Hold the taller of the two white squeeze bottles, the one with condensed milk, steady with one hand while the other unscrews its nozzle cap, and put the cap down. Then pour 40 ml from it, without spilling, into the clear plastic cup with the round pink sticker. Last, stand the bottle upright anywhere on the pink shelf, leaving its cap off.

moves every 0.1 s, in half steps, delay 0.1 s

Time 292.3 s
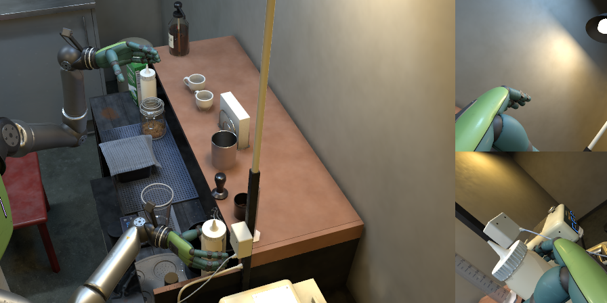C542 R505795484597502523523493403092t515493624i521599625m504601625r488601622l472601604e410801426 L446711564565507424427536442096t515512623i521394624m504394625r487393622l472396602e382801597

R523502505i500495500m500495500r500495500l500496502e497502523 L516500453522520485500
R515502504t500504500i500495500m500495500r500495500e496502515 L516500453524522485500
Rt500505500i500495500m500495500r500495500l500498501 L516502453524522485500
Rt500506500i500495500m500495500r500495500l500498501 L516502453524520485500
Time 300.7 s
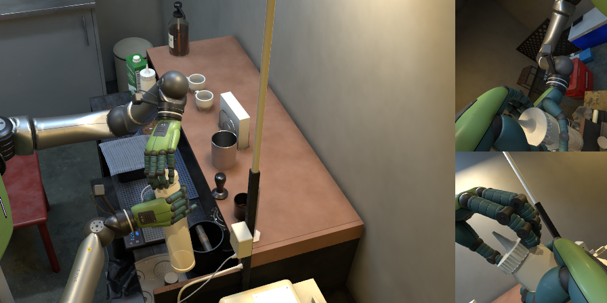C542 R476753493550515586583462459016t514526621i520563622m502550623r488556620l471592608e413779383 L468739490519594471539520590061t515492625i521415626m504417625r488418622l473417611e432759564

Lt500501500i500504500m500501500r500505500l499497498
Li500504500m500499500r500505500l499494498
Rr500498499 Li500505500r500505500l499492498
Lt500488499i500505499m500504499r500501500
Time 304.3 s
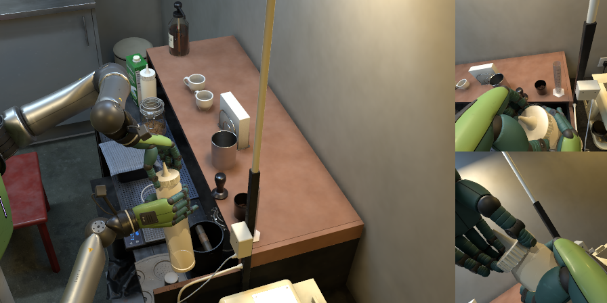C542 R477753492549515586584463459016t515526621i520563622m502550623r488556620l471592608e413778382 L469738488519594470430491429052t521486624i514417625m500421625r487430621l472417610e427722563

hold
Lt498442473r501500500
Lt498442473r501508498
L500500500500500500500
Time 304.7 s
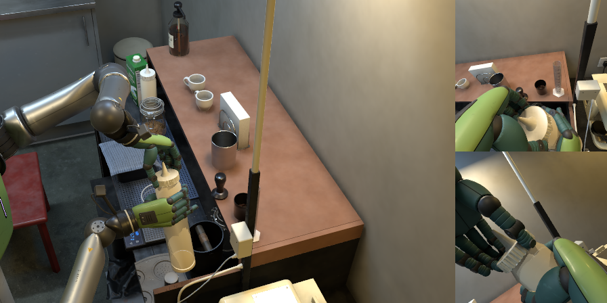C542 R477753492549515586583463459016t515526621i520563622m502550623r488556620l471592608e413778382 L469738489519593470430491429053t517486624i514417625m499420625r487428621l472417610e427722563

Lt500441472r501506499
Li506541488r501504499
hold
hold
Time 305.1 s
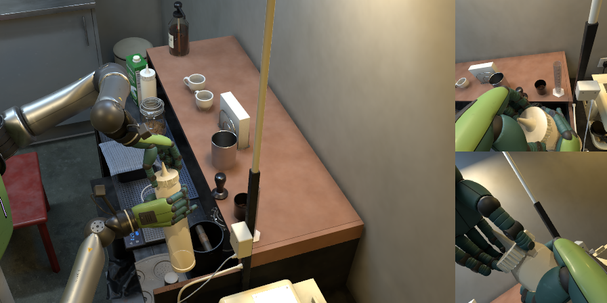C542 R476753493549515586583462459016t515526621i520563622m502550623r488556620l471592608e413778382 L469738489519593469431491429053t509487624i521419626m502419625r487427621l472417610e427722563

L500500500500500500500r500508498
hold
Rt502543482i500485496m503487494
Lt513440474i498538488
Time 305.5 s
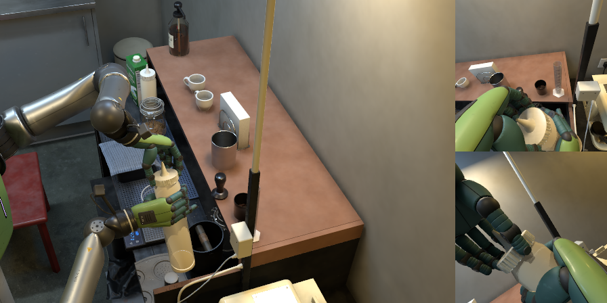C542 R476753493549515586583462459016t515526621i520563622m503551623r488556620l471592608e413778383 L469738489520593469431491428053t506487623i522420625m503419625r487427621l472417610e427722563

Lt508457488i498526494m502516496r500505499
Rm501488494r500497499 Lt502489499i499506499m500504499r500501500
Lt500501500i499499500m500499500r500499500l500499500
Rm500490495 Li500498500m500498500r500498500l500498500
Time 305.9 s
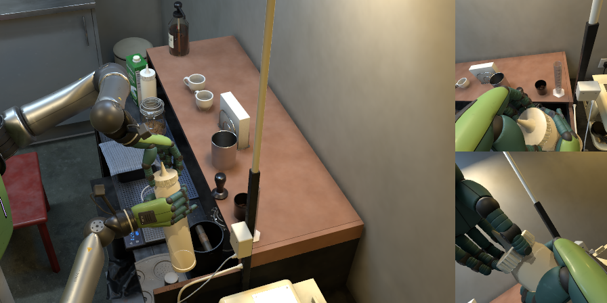C542 R476753493549515586583462459017t514525621i521562622m507551623r488555620l472592608e413778383 L469738489520593469431491428057t506491623i522419625m503418625r486426621l472416610e427722563

Rt503544481i499487496m498492496r500499499 Lt500500499i500498500m500498500r500497500l500497500
Lt500500499i500497500m500498500r500497500l501500500
Rm498491496r500498499 Lt503505500i500493500m500494500r500492500l500494498
Rm499490496r501496498l501500500 Lt507511501i499489500m501489500r501487500l500488496
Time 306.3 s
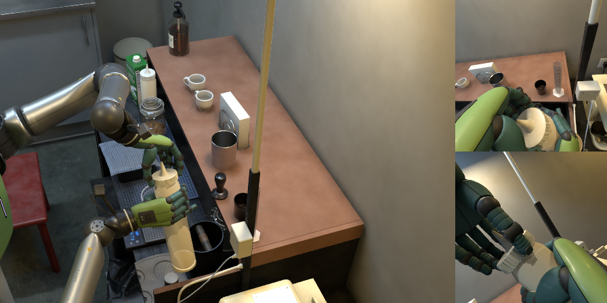C542 R476753493549515586583462459016t514526621i520562622m505551623r488555619l471592608e413778383 L469738489519593469431491429065t507493623i522413626m503413626r487420621l472411609e427722563

Lt507510501i499488500m501488500r501485500l500487495
Rt505543482i501487497m500488494l501501500 Lt505505501i499494500m501493500
L500500500502504500500t503500501i499500500m500499500
L506498497508514497500t502498501i500503500m500503500l500501500e491482505
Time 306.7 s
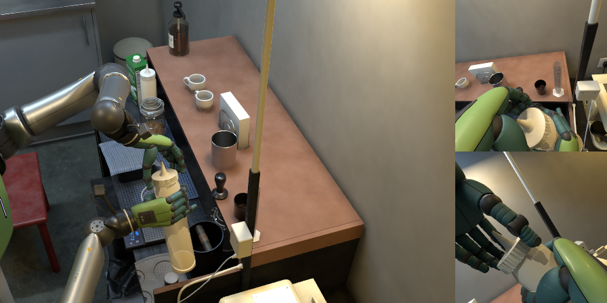C542 R476753493549515586583462459017t514525621i520563622m502551623r488554618l472593608e413778383 L469738489519593469430491429081t514501624i521405626m504404626r487408621l472401605e427722563

L507496495513532490500i500503500m500504500l500502501e477468521
L503496496516564482500l500503502e465480555
L498500498517590474500l500503502e466516579
L496500501518602471500l500503502e473552584
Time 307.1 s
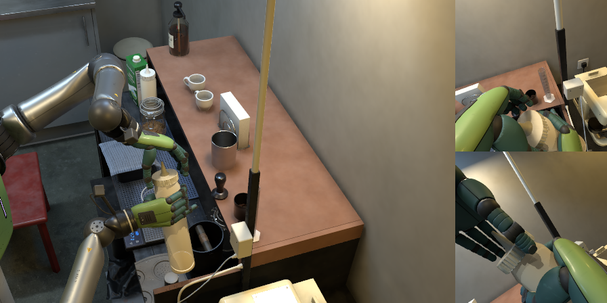C542 R476753493549515586583462459016t514525621i520563622m502551623r488554618l472593608e413778383 L470738488518594472404511476076t515499625i521407626m504408626r487407621l472404607e421719573

L496500499518602471500e474562576
L496500499518602469500e473560568
L494500501516600470500e475556556
L496500503514594472500e483548539
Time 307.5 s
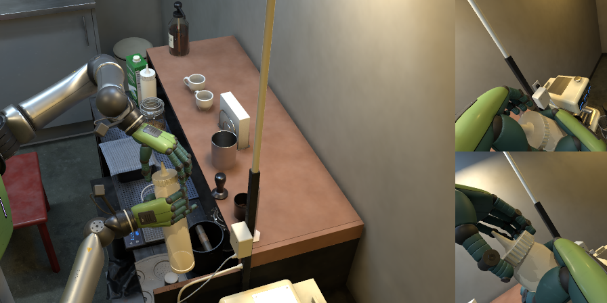C542 R476753493549515586583462459016t514525621i520563622m502551623r488554618l472593608e413778383 L469738488518595473413528541076t515499625i521407626m504408626r487407621l473408608e416731587

L498500502515590474500e493542521
L498500502515586474500
L498500502513586474500e524548483
Rt506544481i500486496m503488494r500497499l499501500 L500500502515588474500e537548463
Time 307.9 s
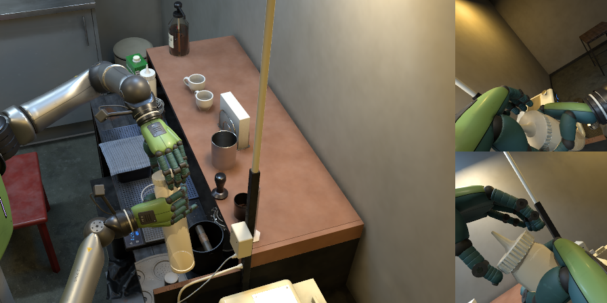C542 R476753493549515586583462459016t514525621i520563622m502550623r488554618l472593608e413778383 L469738488519594472472532590076t515499625i521407626m504408626r487407621l473408608e417741588

L500502502518596471500
L498502502517592474500t500496500i500504500m500505500r500506500l500506501
Ri500487497m502489495l500501499 L498500502513574478500t500490500i500510500m500510500r500511500l500511501
L500500502510548485500t500489500i500511500m500512500r500513500l500512500
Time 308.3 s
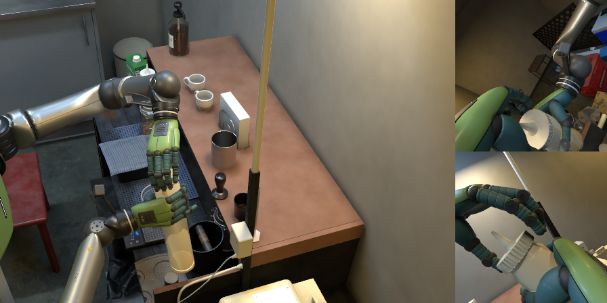C542 R476753493549515586583462459016t515525621i520563622m502550623r488554618l471594607e413778383 L469738489518594472533521592065t516495625i521414626m504415626r487415621l473417610e426745577

Rt505544480i500484495m503486491r501494496l502492503 L500500502505522493500t500502500i500511500m500512500r500512500
R498500502m503485491l501490503 L500498500502506498500i500512500m500512500r500511500l500507499
Lt499491500i500503500m500501500r500503500l499500500
Rm501490496r500496498l500503499 L502500500499488504500t502460494i499512498m500504498r500499500l500499500
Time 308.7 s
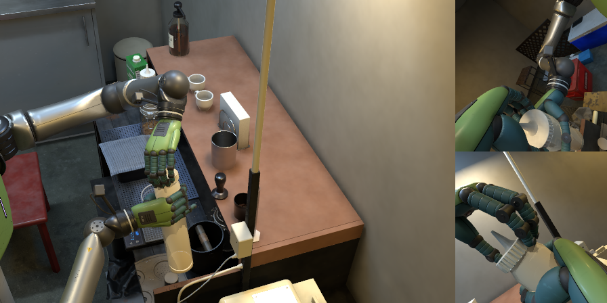C542 R476753493549515586583462459015t518525621i521561622m505548621r489551616l472585610e413778383 L469738489518594472538520590058t516495625i521422626m504422626r487426621l472423609e427745574

L502502500495462511500t505439480i499523494m500510496e482498533
L500502498490438517500t507436473i499532490m500517494e468498551
Ri499486496m499491495r500497499 L499500496485420522500t507438471i499538488m501522493e461494558
Rm499490495l500501499 L501498494481412527500i499540488m501525493r500505500l500505500
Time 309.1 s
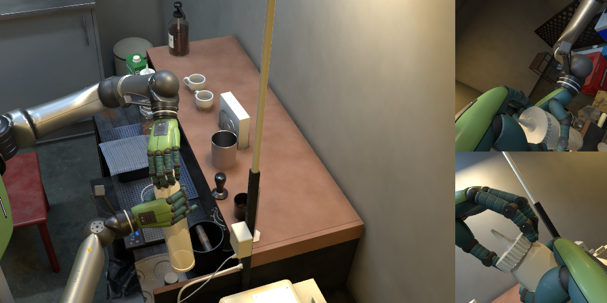C542 R476753492549515586583462459016t516525621i521562622m505550623r488552617l471593608e413779382 L469738489519594473497528596054t516488625i522419626m504419625r487424621l473422609e421744583

L501498494481410527500
Rt504544481m502489495 L499498494483410526500t509438471i497538488m500524493
L499500494483410524500
L501500496481408525500t513440474i494533489m499522493r501508498
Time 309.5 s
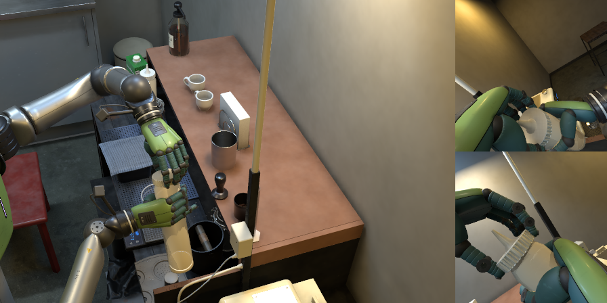C542 R476753492549515586583462459016t516525621i520562622m504550623r488552617l471591608e413779382 L469738488518595473433532567054t511490625i526422626m505420626r487428622l473427609e416738589

L503498496481408525500t513443477i495532490m499521494r501507498
L505498495481406527500t513445479i496531491m500520494e519450459
L505498495481404527500t509445479r500501500e525446444
L503498496483404524500t507442477i498533490r500500501e529448432
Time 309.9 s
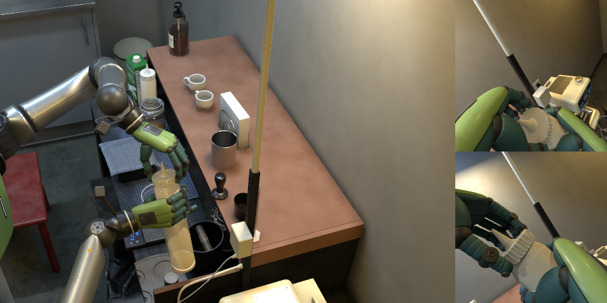C542 R476753492549514586583462459015t516526621i520562622m504550623r488553617l472592608e413779382 L470738488517594472401516495054t518490625i520420626m503422626r487431621l473427609e419728582

L504498497483406524500t506440475i499534490m501519494r500498501e530452423
L506498497485408524500t506440474i500535489m501520494r500497501e518442425
L504498497487418522500e501426435
L502496500490432517500i501536489r500501500e489426449
